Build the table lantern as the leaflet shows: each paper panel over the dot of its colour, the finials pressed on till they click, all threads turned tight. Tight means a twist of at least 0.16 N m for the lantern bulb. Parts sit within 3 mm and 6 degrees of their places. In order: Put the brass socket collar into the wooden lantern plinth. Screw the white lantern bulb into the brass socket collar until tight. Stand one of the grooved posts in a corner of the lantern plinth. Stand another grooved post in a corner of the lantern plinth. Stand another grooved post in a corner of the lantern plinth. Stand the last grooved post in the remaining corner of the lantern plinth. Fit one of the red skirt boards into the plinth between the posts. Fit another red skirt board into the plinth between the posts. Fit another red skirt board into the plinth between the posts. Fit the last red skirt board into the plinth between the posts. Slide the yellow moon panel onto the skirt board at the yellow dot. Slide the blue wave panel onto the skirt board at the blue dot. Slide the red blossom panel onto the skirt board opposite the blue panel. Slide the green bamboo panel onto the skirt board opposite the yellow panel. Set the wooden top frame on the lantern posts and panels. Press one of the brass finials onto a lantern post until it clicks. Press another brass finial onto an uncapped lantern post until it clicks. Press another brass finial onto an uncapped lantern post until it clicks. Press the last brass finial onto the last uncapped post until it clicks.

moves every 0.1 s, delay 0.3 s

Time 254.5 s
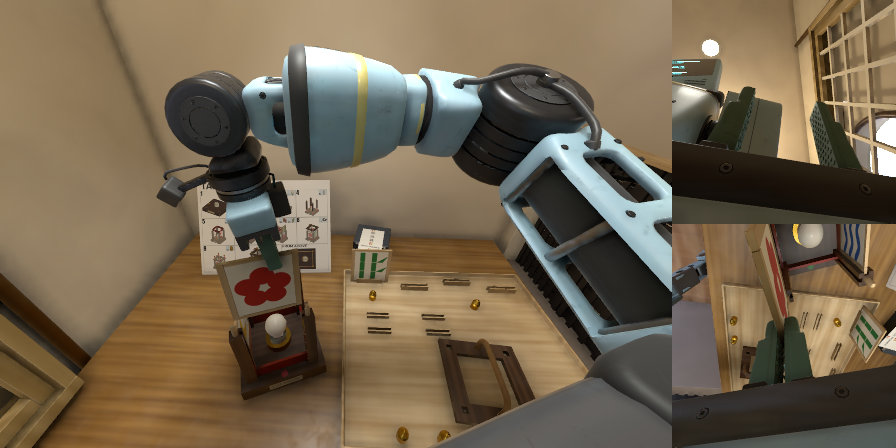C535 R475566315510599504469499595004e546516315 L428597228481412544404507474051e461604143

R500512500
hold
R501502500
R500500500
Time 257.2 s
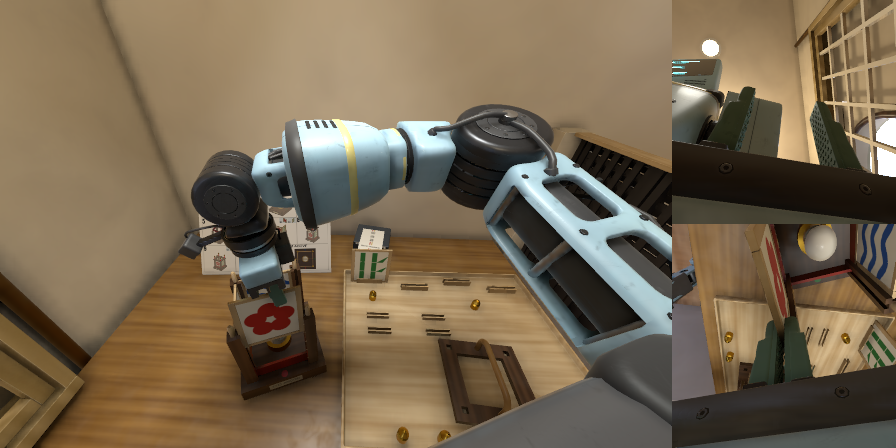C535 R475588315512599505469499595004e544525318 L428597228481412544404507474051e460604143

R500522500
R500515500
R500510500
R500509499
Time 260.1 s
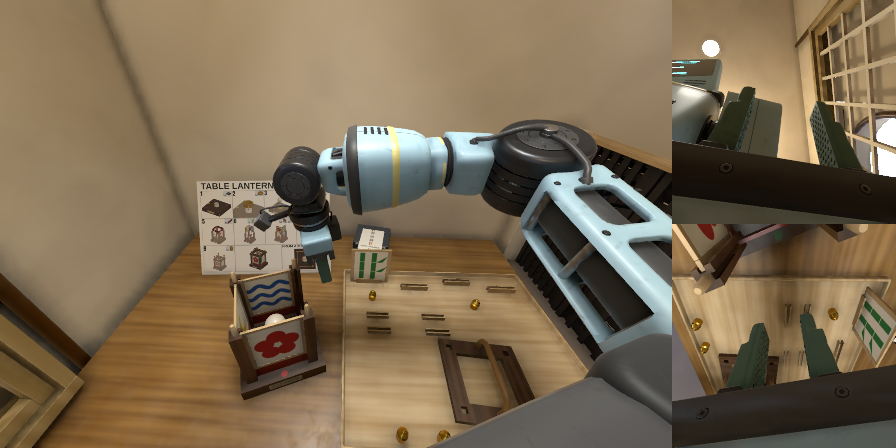C535 R494593338513599502481500598030e562531321 L428597228481412544404507474051e460604143

R532515536500506500500e514510500
R532517536500506499500e509512501
R532516536500506499500e507512501
R531514536500505500500e504511500
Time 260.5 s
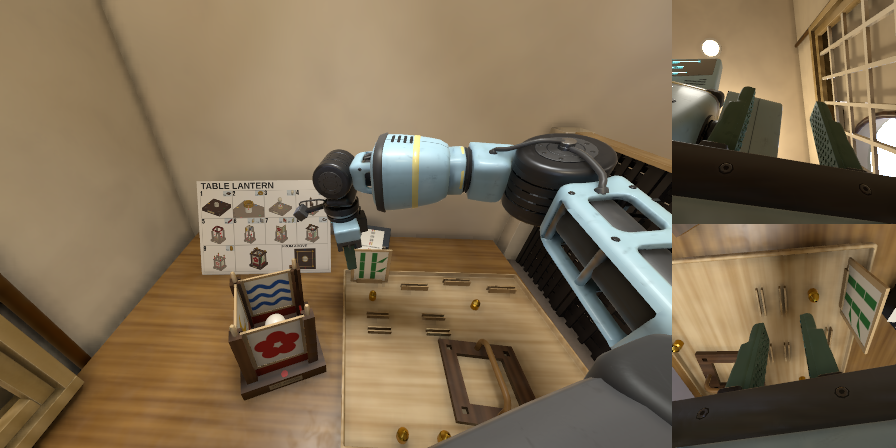C535 R508599353514599501490500599030e570534321 L428597228481412544404507474051e460604143

R529515533500505500500e501511501
R526513530501505500500
R520511523501504499500
R514506516
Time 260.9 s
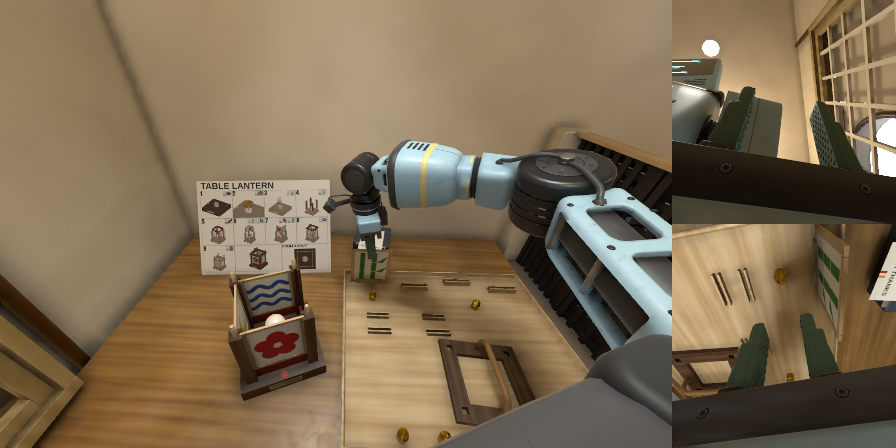C535 R522606369514599499499501600030e573540322 L428597228481412544404507474051e460604143

R507503509501501500500
R502501503500501500500
R500500500
hold
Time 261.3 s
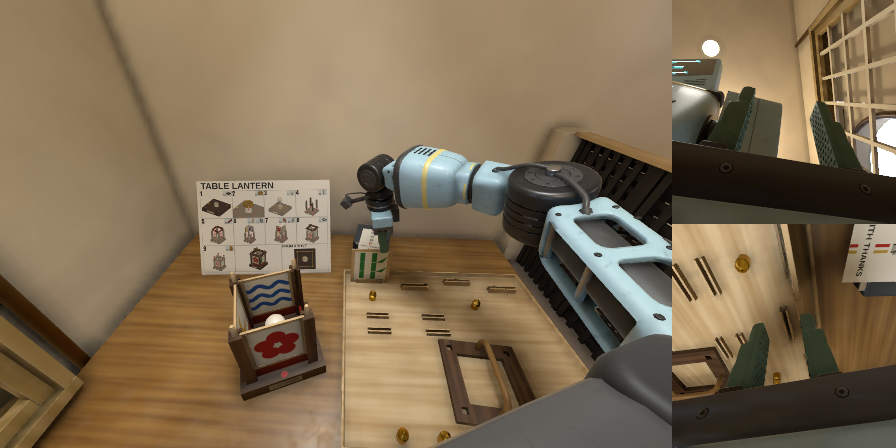C535 R531610379515599499504500600030e572543322 L428597228481412544404507474051e460604143

R500501500
R497505504499499500500
R494511508497498501500
R494517507
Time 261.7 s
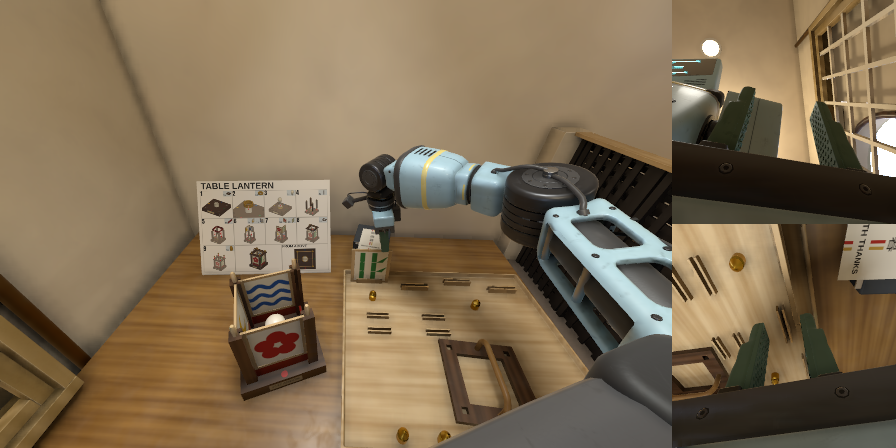C535 R532611380515599499505500600030e572544322 L428597228481412544404507474051e460604143

R496521505498499500500
R498520503
R499517501
R500510500
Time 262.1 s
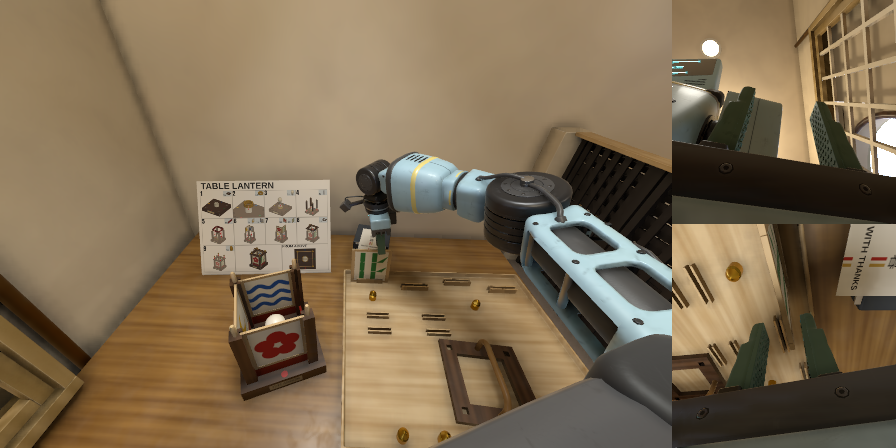C535 R530616383514599496503503600030e567548323 L428597228481412544404507474051e461604143

R500504500
hold
R500500500500500500470
hold
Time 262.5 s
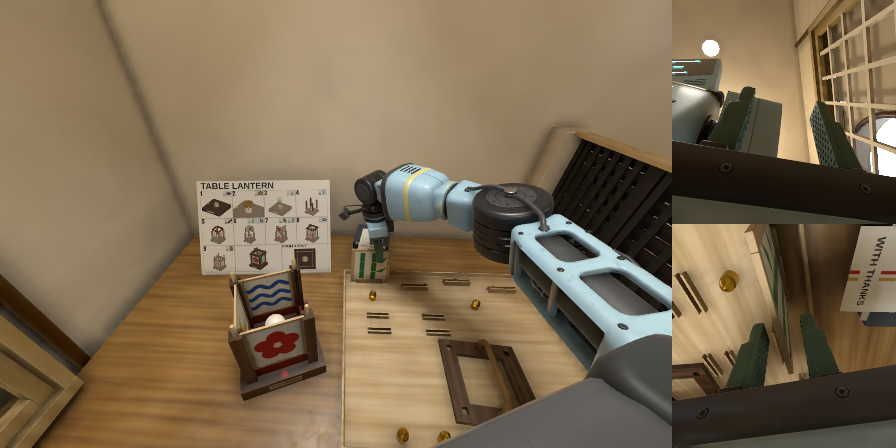C535 R530622383514599495503504600030e563552323 L428597228481412544404507474051e460604143

R500500500
hold
hold
hold
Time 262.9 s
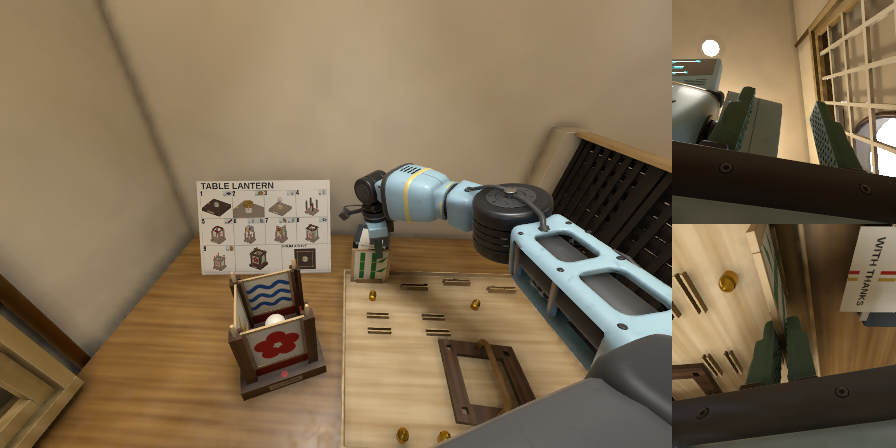C535 R530622383514599495503504600005e563552323 L428597228481412544404507474051e460604143

R500491501
R499481500
R496473497501497500500e506481499
R492472493501493500500
R486472488500484501500
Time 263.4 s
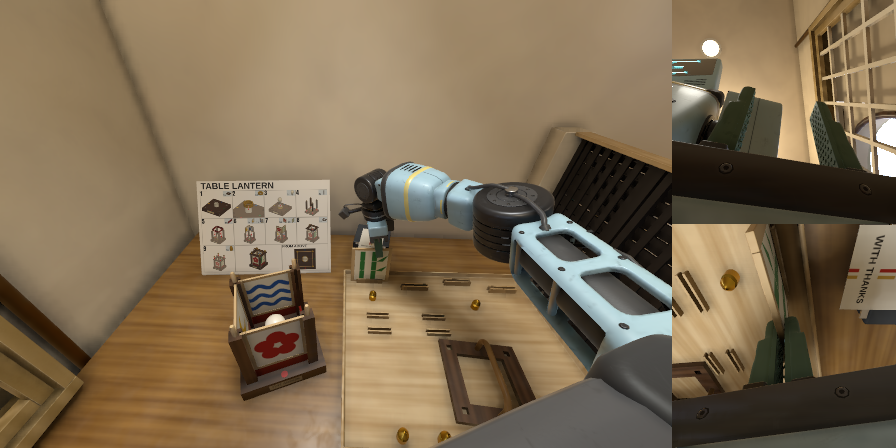C535 R530620383514599495503505600004e563552323 L428597228481412544404507474051e460604142

R480474482499476501500
R475472479499471501500
R473470477499470501500
R471469476500470501500e500480497
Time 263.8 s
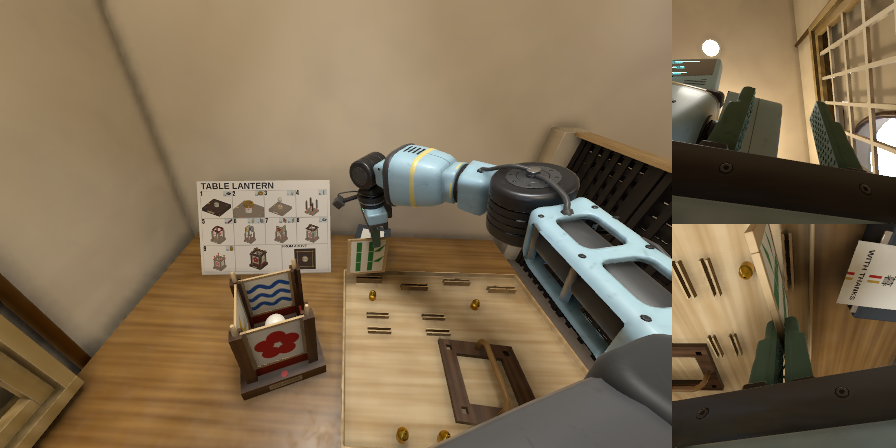C535 R525608379514599499486503599004e567544323 L428597228481412544404507474051e460604143

R471470476500470501500e498479497
R471470476500470501500
R472471476499470501500
R471468477500470501500
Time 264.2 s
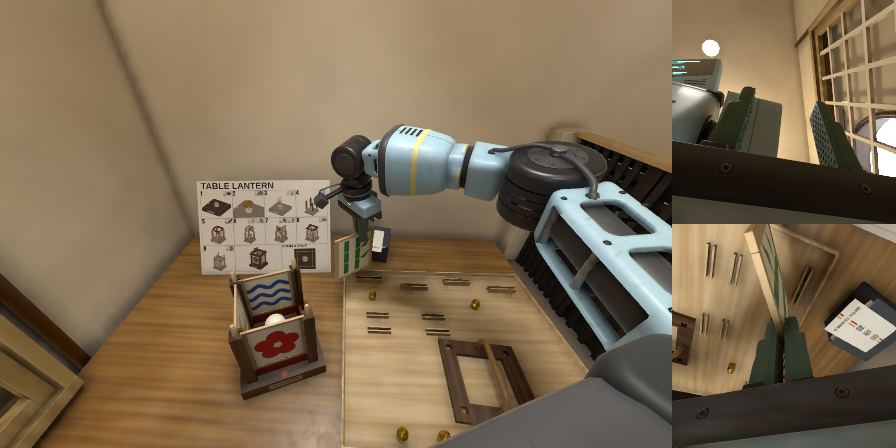C535 R513595370512599505444502583004e568537322 L428597228481412544404507474051e460604143

R471469476500470501500
R470470476500469501500e490484496
R471470476500469501500e488483496
R471472476501470501500
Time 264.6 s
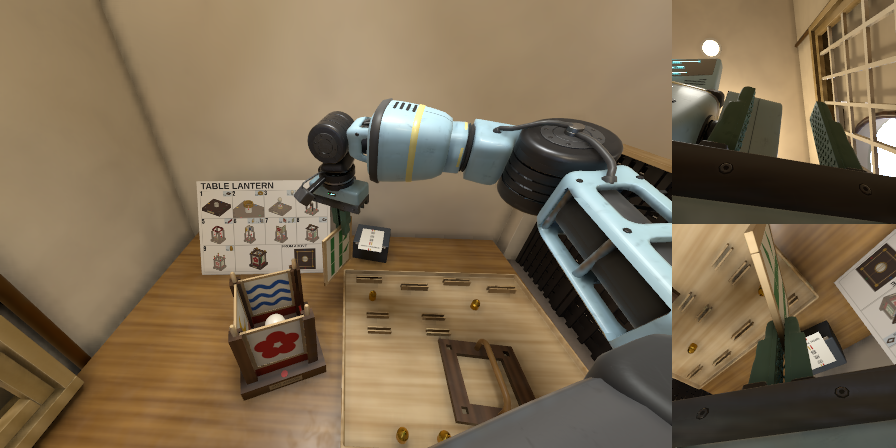C535 R501582359508599510413501550004e566529321 L428597228481412544404507474051e460604143

R471475476501471501500
R473479478501472501500
R476486480500473501500
R481495484500480501500
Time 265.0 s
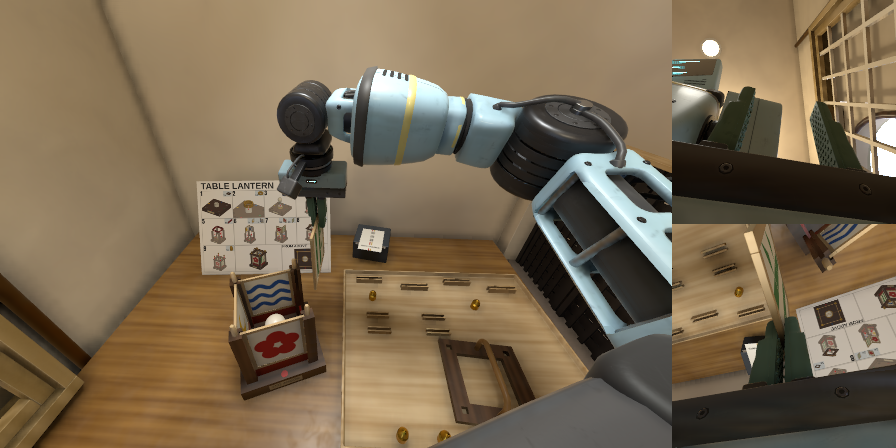C535 R488569348501599514400500506004e562523319 L428597228481412544404507474051e460604143

R487500489500488501500
R493502494500495500500
hold
R500500500500500500500
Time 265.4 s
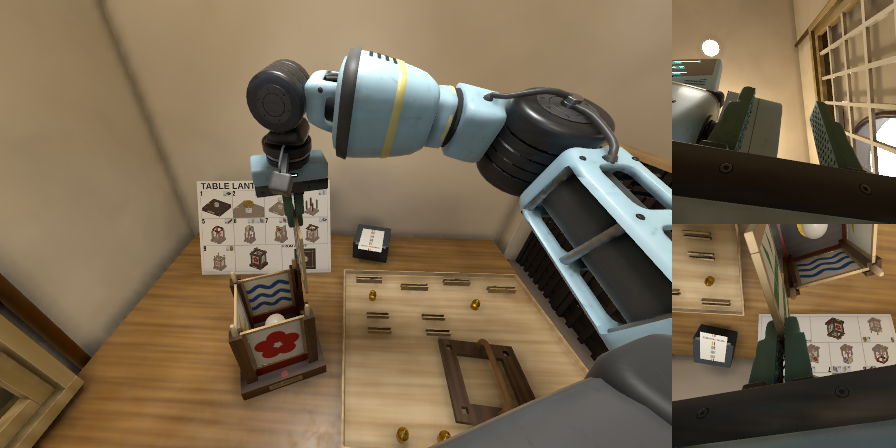C535 R479564340495599514404499472004e557521319 L428597228481412544404507474051e460604143

Re502496499
hold
hold
R500504501497500499500
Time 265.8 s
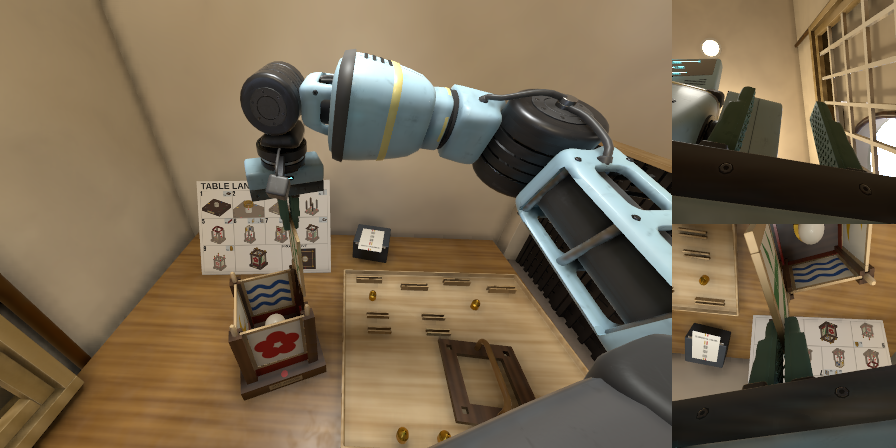C535 R478565339494599514405499469004e555522319 L428597228481412544404507474051e460604143

R500510503495500498500
R499513503496500499500
R499512501
R500512500
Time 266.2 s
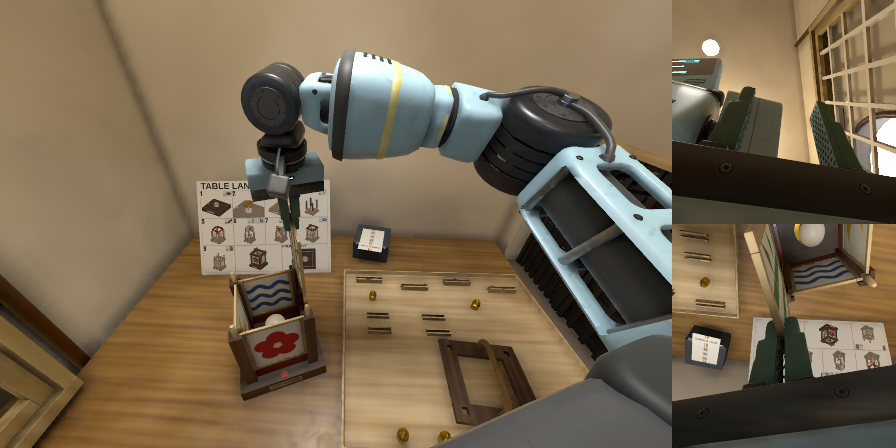C535 R478566339495599511405499469004e555521318 L428597228481412544404507474051e460604143

R501511500
R500507500
hold
hold
